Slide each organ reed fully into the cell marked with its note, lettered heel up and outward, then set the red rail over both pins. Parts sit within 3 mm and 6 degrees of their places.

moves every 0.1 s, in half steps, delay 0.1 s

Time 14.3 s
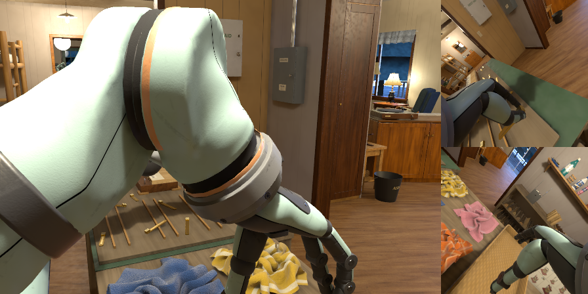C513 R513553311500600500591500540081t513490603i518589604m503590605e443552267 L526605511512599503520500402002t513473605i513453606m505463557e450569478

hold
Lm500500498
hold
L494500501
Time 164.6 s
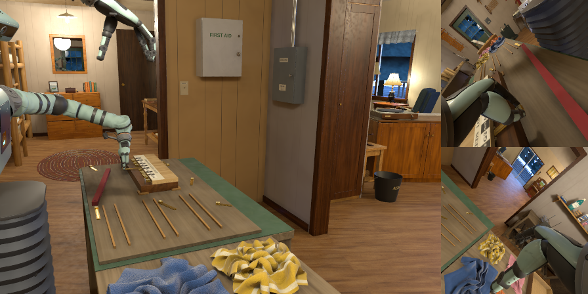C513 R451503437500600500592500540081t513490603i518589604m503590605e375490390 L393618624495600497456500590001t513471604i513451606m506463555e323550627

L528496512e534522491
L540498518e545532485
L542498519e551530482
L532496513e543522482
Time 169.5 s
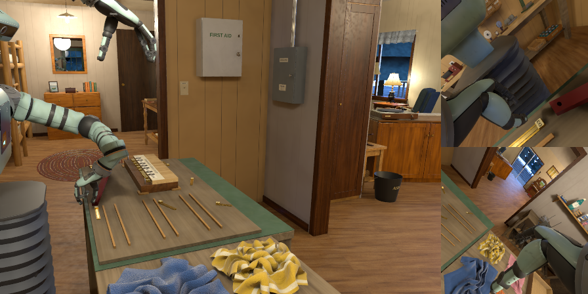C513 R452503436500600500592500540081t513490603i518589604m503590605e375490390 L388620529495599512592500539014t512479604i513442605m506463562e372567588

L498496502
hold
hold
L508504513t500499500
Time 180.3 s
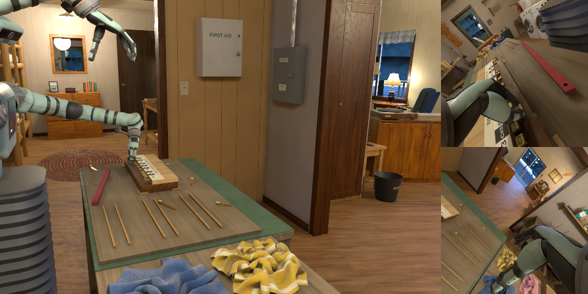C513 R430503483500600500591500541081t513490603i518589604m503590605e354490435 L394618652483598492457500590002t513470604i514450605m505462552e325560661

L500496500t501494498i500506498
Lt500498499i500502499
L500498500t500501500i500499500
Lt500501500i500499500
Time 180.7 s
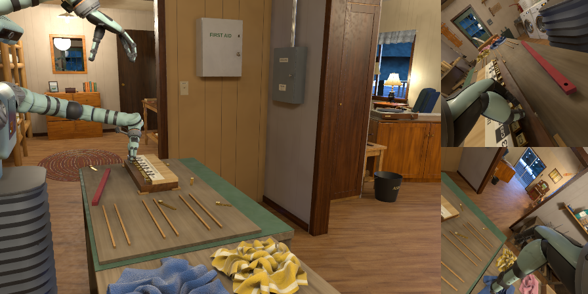C513 R430503483500600500591500541081t513490603i518589604m503590605e354490435 L394618652483598492457500590002t513471604i514450605m505462552e326560661

Lt500502500i500498500
L496496497t500502500i500498500
L489496494t500507500i500494500m500500501
L481496491m500501505
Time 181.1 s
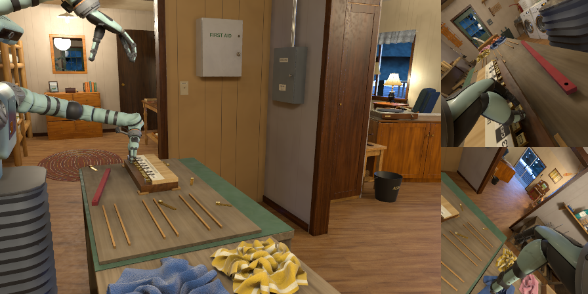C513 R430503483500600500591500541081t513490603i518589604m503590605e354490435 L394618652483598492457500590006t513473604i514447605m505462552e324560662

L482496483i499496500m500501507e484490512
L489496476m500502506e491494507
L501496478m500500505
L513496484m500500502
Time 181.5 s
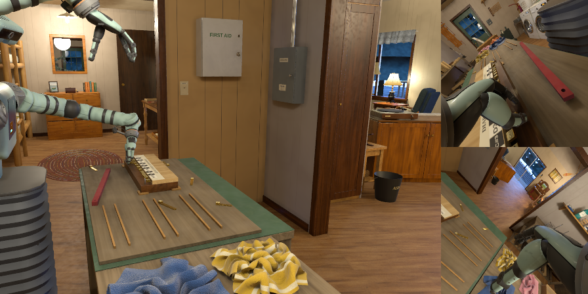C513 R430503483500600500591500541081t513490603i518589604m503590605e354490435 L392618649483598493457500590013t513479604i513443605m505463558e322559663

L521496495m500500502
L521498505m500500502
L517498507
L509496505
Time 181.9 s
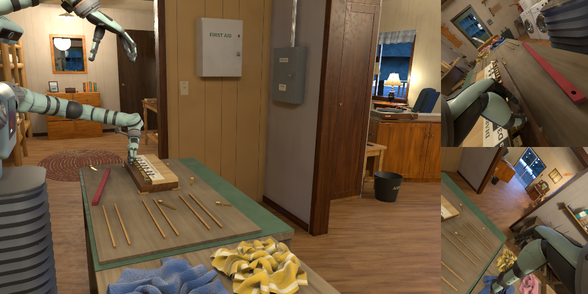C513 R430503483500600500591500541081t513490603i518589604m503590605e354490436 L396618647483598492457500590013t513479604i513443605m505464561e327560660

L502496502
hold
L498488500500498500500
L500476502500492498500
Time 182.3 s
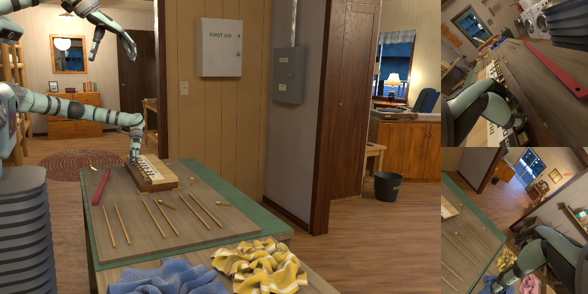C513 R430503483500600500591500541081t513490603i518589604m503590605e354490435 L397618648483598492457500590013t513479604i513443605m505464562e328560660

L513460510501478496500
L528450518503462496500
L542452529505448497500
L553460536505438495500
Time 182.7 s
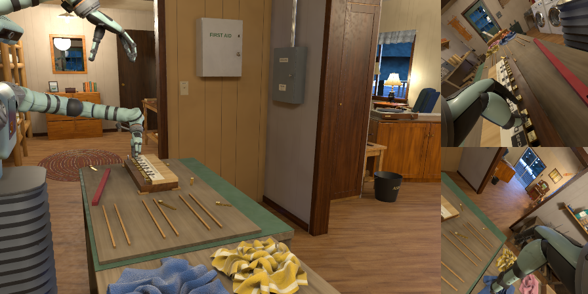C513 R430503483500600500591500541081t513490603i518589604m503590605e354490435 L401611650486599491443500582013t513479604i513443605m505464562e325556662

L557474537505432493500e499476506
L559484537507432493500
L559492537507432495500
L559498535509432497500
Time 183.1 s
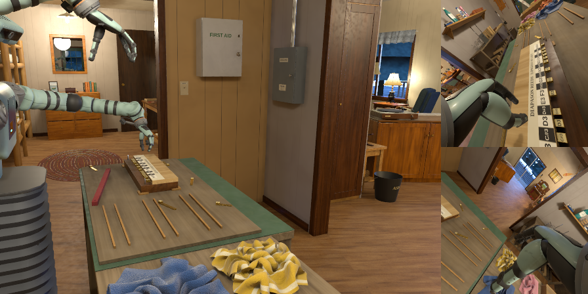C513 R430503483500600500591500541081t513490603i518589604m503590605e354490435 L414605658494599490411500545013t513479604i513443605m505464562e325551663

L559502535509432497500
L559508537509430497500
L559520537510430500500
L557528535510434502500
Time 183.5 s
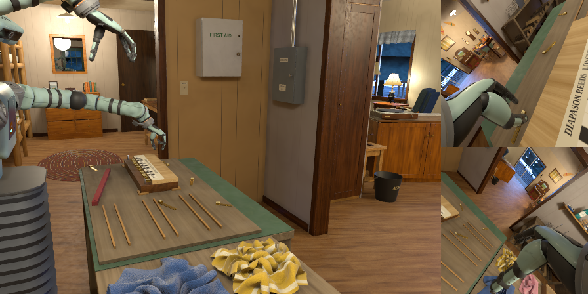C513 R430503483500600500591500541081t513490603i518589604m503590605e354490435 L429607668500600494401499489013t513479604i513443605m505464562e336547657

L550528528508444499500
L537526522508458499500
L518516513506476501500
hold
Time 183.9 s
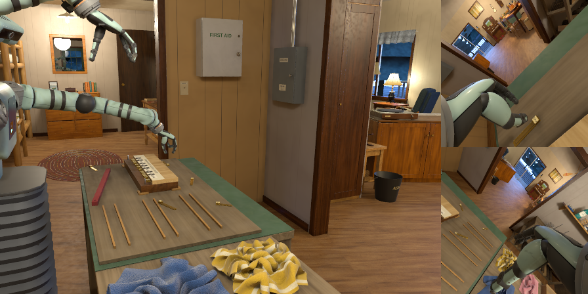C513 R431503483500600500591500541081t513490603i518589604m503590605e354490435 L438613673500600498410500455013t513479604i513443605m505464562e347551646

L496498499
hold
hold
hold
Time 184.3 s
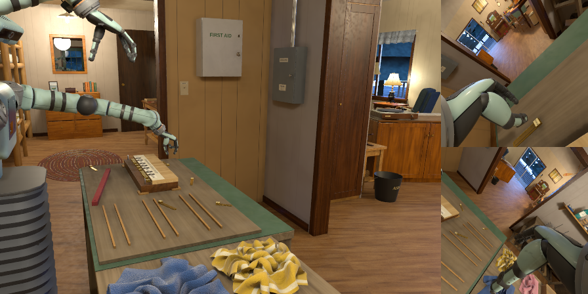C513 R430503483500600500591500541081t513490603i518589604m503590605e354490435 L439613674500600500412500452013t513479604i513443605m505464562e349552643

L491516495t500499500
L483536491t500494499i500504499m500500499
L479546491500502500500t500498500i500501500m500500501
L483546493t500498500i500501500m500500501
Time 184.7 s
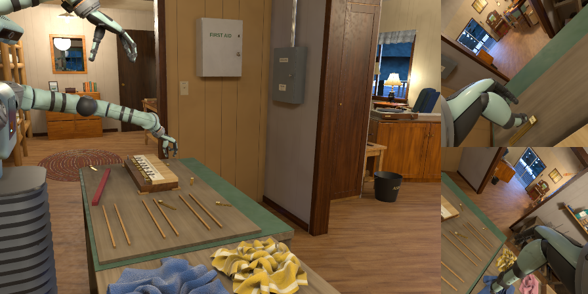C513 R430503483500600500591500541081t513490603i518589604m503590605e354490435 L437619673500600500412500452010t513477604i513444605m505464562e348555644

L486536496t500495499i500504499m500500499
L492522497t499500500i500499500m500499500
L496510497t500496499i500503499m500500499
Lt500503501i500498501m500500501
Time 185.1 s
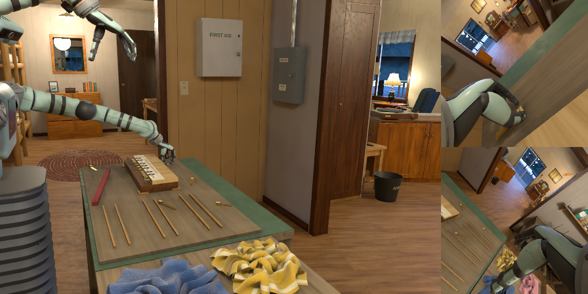C513 R430503483500600500591500541081t513490603i518589604m503590605e354490435 L436626672500600500412500453006t513474604i513446604m505464562e347558643

hold
hold
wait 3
L496494499
hold
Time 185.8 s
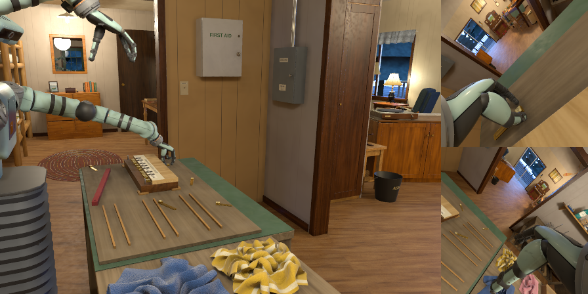C513 R430503483500600500591500541081t513490603i518589604m503590605e354490435 L436627672500600500412500453010t513476605i513444605m505464562e348559642

hold
hold
L494500499t500494500i500505500
L494502499
Lt500494500i500505500
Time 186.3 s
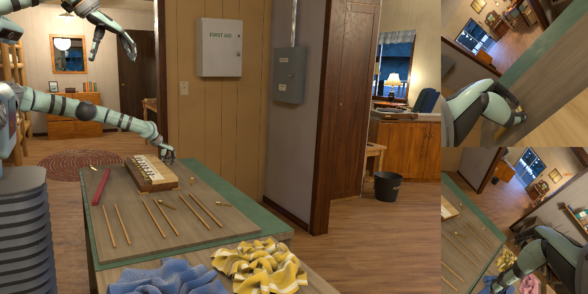C513 R430503483500600500591500541081t513490603i518589604m503590605e354490435 L436627672500600500412500453009t513476605i513444605m505464562e348558643

L496498499t500494500i500505500
Lt500494499i501505500
Lt500497499i500502500
Lt500494498i501505498m500500499
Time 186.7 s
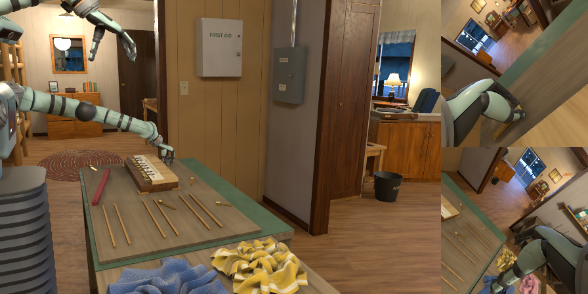C513 R430503483500600500591500541081t513490603i518589604m503590605e354490435 L436627672500600500412500453002t513471605i513449606m505464562e348559642

L496496499t501493497i501507497m500500497
L496484499t500491497i501508497e497482510
L494464497500502498500m500500497e492468523
L487440492500508500500i501507498m500500497e478452541
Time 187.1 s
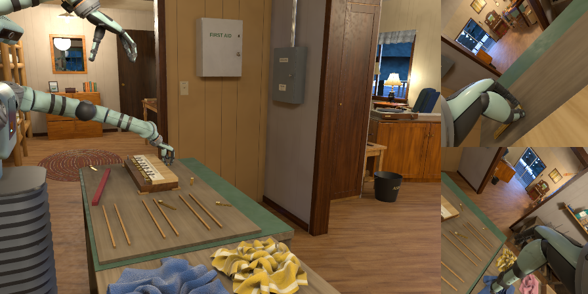C513 R430503483499600500591500541081t513490603i518589604m503590605e354491436 L436626672500600500412500453001t513470604i513450605m505463560e347557644

L480418487500514500500
L471406479498522500500
L464400470498530500500t501492498m500500497
L453420460498542500500
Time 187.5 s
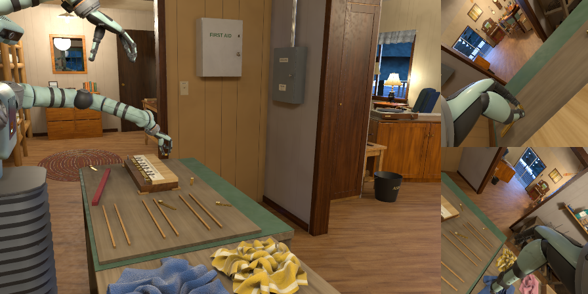C513 R430503483500600500591500541081t513490603i518589604m503590605e354491435 L432610669501600500407501462001t512470604i513450605m505463558e340544655

L443442451496552499500
L434466441496560501500
L429484436496566501500
L427492434496568501500
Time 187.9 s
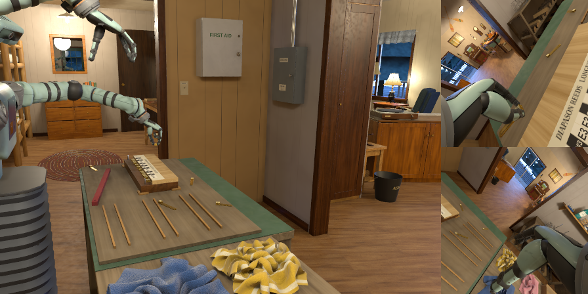C513 R430503483500600500591500541081t513490603i518589604m503590605e354491435 L421598659500600499400500498001t512470605i513450605m506463555e326537664

L427496434496568501500e459510518
L427498434496568501500
L427502434496570501500
L429510436497568504500
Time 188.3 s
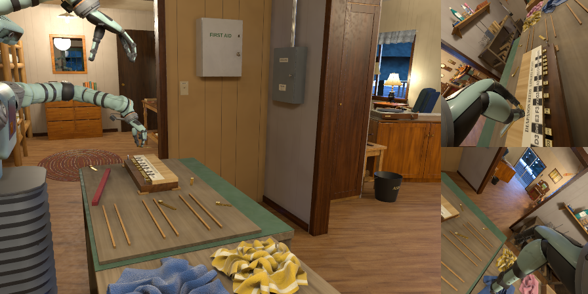C513 R430503483500600500591500541081t513490603i518589604m503590605e354491436 L405598644499600498412500547001t512470605i513450605m506463555e316539669

L430518439497564504500
L438538442495558503500
L447560451498550502500
L459568465498536502500
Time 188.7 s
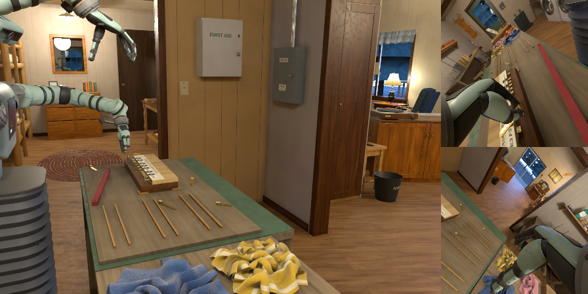C513 R430503483500600500591500541081t513490603i518589604m503590605e354491436 L389605630496600498447500585001t512470605i513450605m506463555e312547670

L471562477498522502500e507534493
L484546487t502493498
L491530495500504500500
L496512499
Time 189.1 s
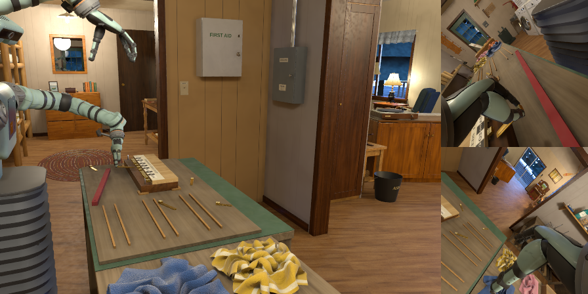C513 R430503483500600500591500541081t513490603i518589604m503590605e354490436 L384616626495600497459500591001t513470605i513450605m506463555e313552669

L498500500
hold
hold
L498498500
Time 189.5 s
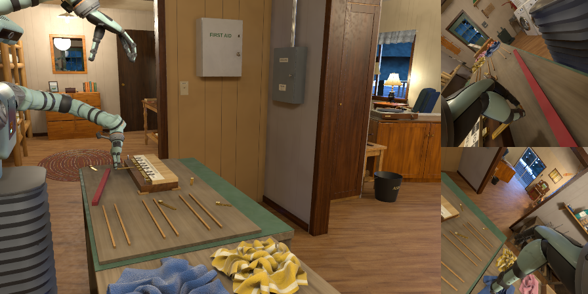C513 R430503483500600500591500541081t513490603i518589604m503590605e354490436 L384618625495600498460500592001t513470605i513450605m506463555e313553668

hold
L498498500
L500498500
hold
L498498500
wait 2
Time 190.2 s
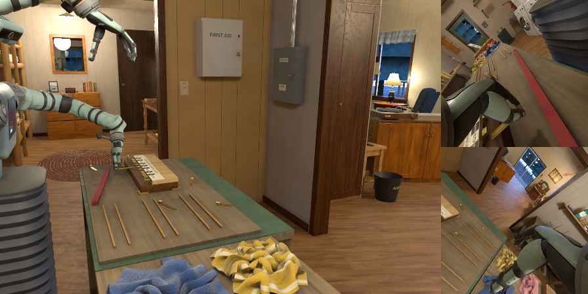C513 R430503483500600500591500541081t513490603i518589604m503590605e354490436 L384619625495600498460500592001t513470605i513450605m506463555e313553668

L504496503
L509496507
L513496508
L517496509
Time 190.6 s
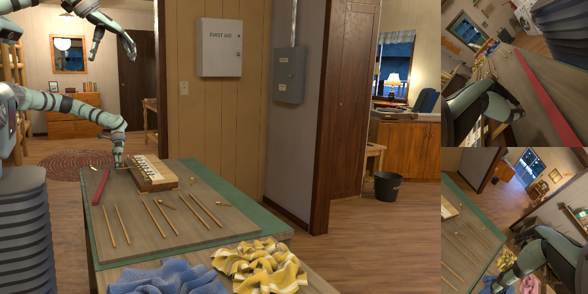C513 R430503483500600500591500541081t513490603i518589604m503590605e354490436 L386618626494600497460500592001t513470605i513450605m506463555e314554668

L519496511
L517496509
L510496503
hold
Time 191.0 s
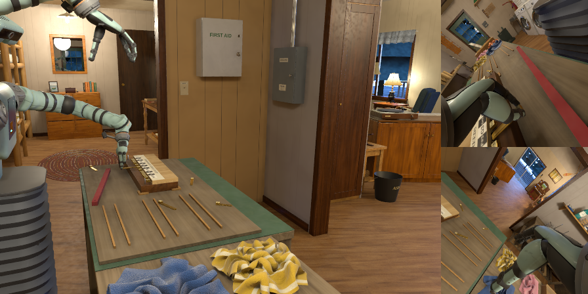C513 R430503483500600500591500541081t513490603i518589604m503590605e354490436 L390618628494600497460500592001t513470605i513450605m506463555e317555667

hold
hold
L513498508
L530498515
L542498519
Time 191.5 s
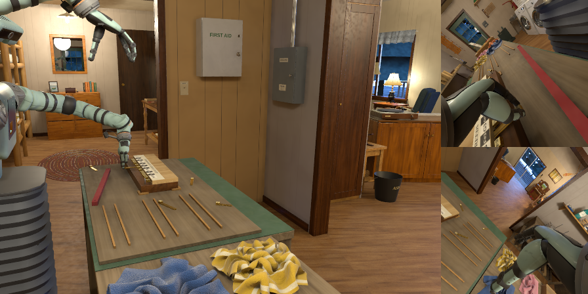C513 R430503483500600500591500541081t513490603i518589604m503590605e354490436 L392618629495600497460500592001t513470605i513450605m506463555e318555666

L544498519
L534496515
L521496509
L509496505
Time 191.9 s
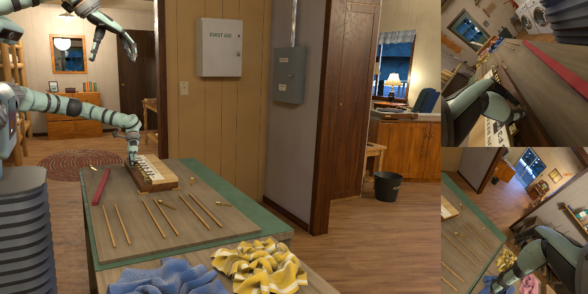C513 R431503483500600500591500541081t513490603i518589604m503590605e354490436 L401618633494600497460500592001t513470605i513450605m506463555e326557662

hold
hold
hold
L500498500t500495499i501506499
Lt500498500i500502500
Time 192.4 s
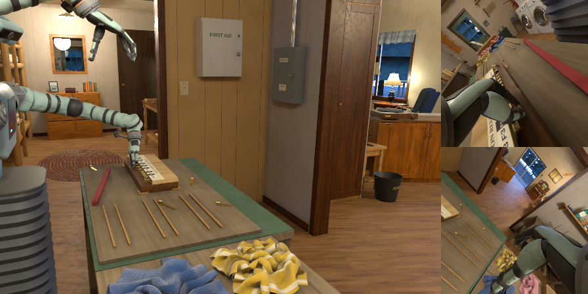C513 R430503483500600500591500541081t513490603i518589604m503590605e354491436 L402618634495600498460500592001t514470605i513450606m506463555e327557661

Lt500501500i500499500
hold
Lt500502499i500498499
Lt500502500i499497500
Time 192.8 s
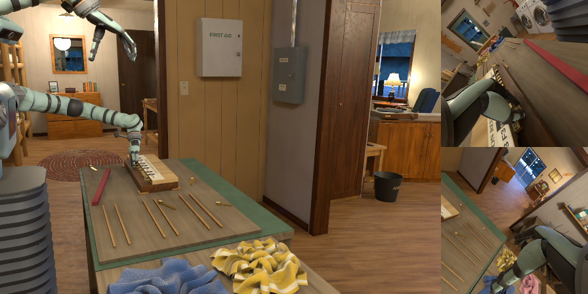C513 R430503483500600500591500541081t513490603i518589604m503590605e354491435 L402618634495600498460500592003t513472605i513448606m506463555e327557661

L490496497t500507500i499494500m500500501
L483494491t500507500i500494500m500499503
L483496481i500496500m500500504
L489498476
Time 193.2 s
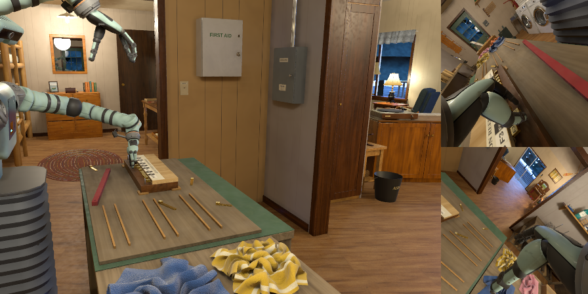C513 R430503483500600500591500541081t513490603i518589604m503590605e354491435 L400618632495600498460500592012t513478605i513443605m506463557e326557662

L501498480m500499503
L512496486m500500502e518496491
L521496495
L523496506m500500502
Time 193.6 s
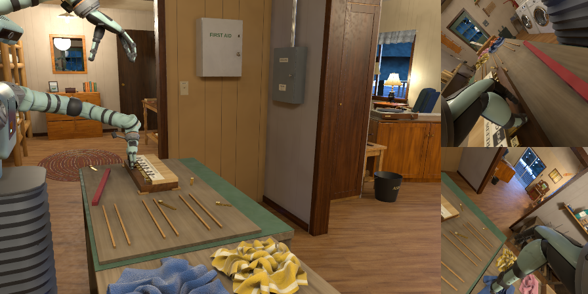C513 R430503483500600500591500541081t513490603i518589604m503590605e354490436 L402618628495600498460500592014t513479605i513442606m506463560e328556661

L517498509
L509498505
Lm500500501
L498494500
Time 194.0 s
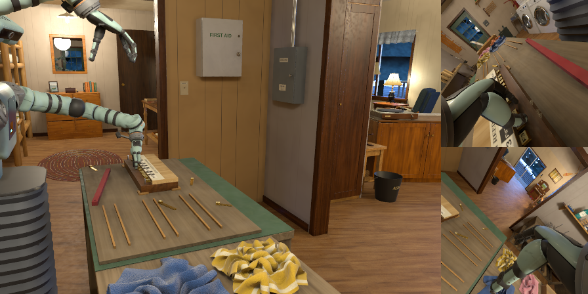C513 R430503483500600500591500541081t513490603i518589604m503590605e354490435 L405618630494600497460500592014t513479605i513442606m506463562e331557659

L490488500500504500500
L479480503500508500500
L456470511500522498500
L430466524500536498500
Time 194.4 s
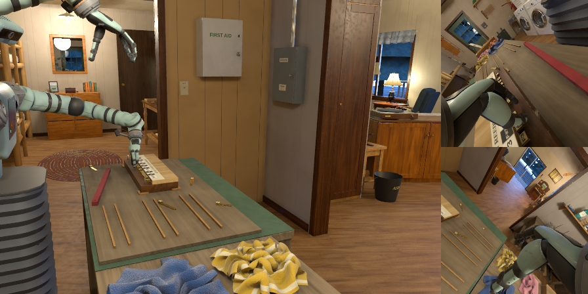C513 R430503483500600500591500541081t513490603i518589604m503590605e354490435 L402615630495600498465500594014t513479605i513442606m506463562e329556660

L404470534500550498500
L387478539500562498500
L382484545500568498500e441474527
L380492546500568500500
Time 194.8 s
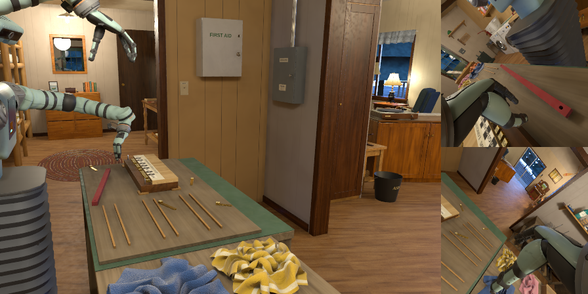C513 R430503483500600500591500541081t513490603i518589604m503590605e354491435 L381610638497600501504499600014t513479605i513442606m506463562e318552667

L380500544498568500500
L382510543498566500500
L388524542498562500500
L397538539498560500500
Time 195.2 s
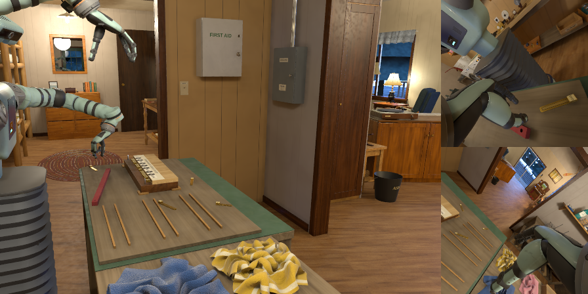C513 R430503483500600500591500541081t513490603i518589604m503590605e354490436 L353612649500600501556499583014t513479605i513442606m506463562e300547672

L414542531500550500500
L436538525500536502500
L464522513500520502500
hold
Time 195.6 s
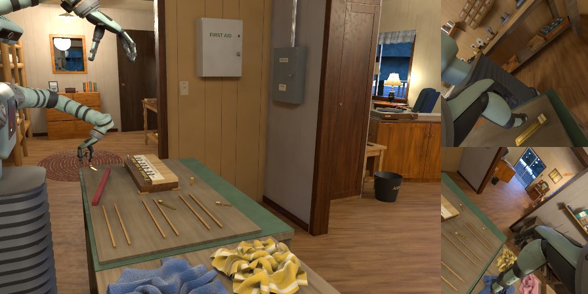C513 R430503483500600500591500541081t513490603i518589604m503590605e354490436 L340620654500600500576500565014t513479605i513442606m506463562e294548673

hold
hold
L504502515t499499500i500501500
L511510532t500495499i501505499m500500499
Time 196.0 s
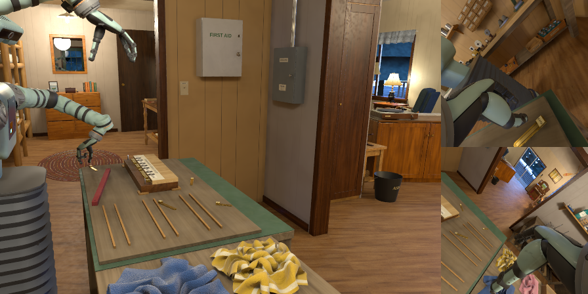C513 R430503483500600500591500541081t513490603i518589604m503590605e354490436 L340621655500600500577500564014t513479605i513442606m506463562e294549673

L513516534t500498500i500502500m499500500
L510520528t500496499i500504499
L506520515t500501500i500499500
L501516506
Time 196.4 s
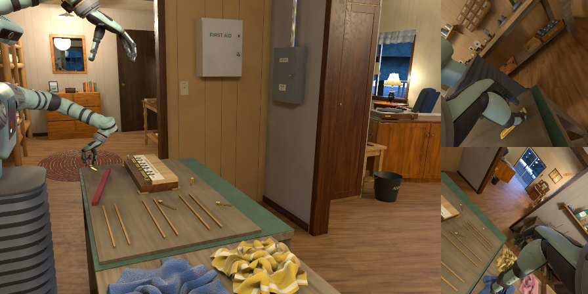C513 R430503483500600500591500541081t513490603i518589604m503590605e354490436 L342625661500600500577500564009t513476604i513445605m505463562e296551672

L498508500t500501500m500500501
hold
hold
hold
L498500500t500498500i500501500
